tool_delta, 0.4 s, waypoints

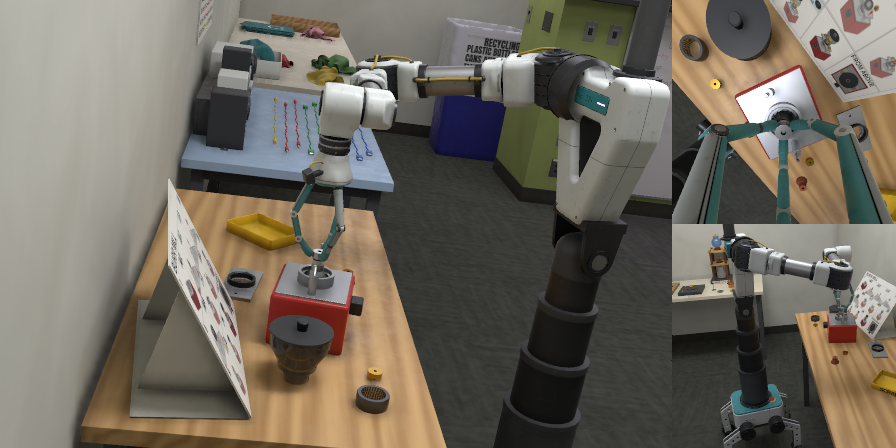R 52 599 1525, 0 100 0, -50 0 87, 22, tips 0 -17 199, 14 8 199, -16 8 199. Base. Camera 772, 5 33 94, 99 -14 0

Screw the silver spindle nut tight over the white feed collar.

R499500499500500448507t500496500i504502500m496502500 B500500500
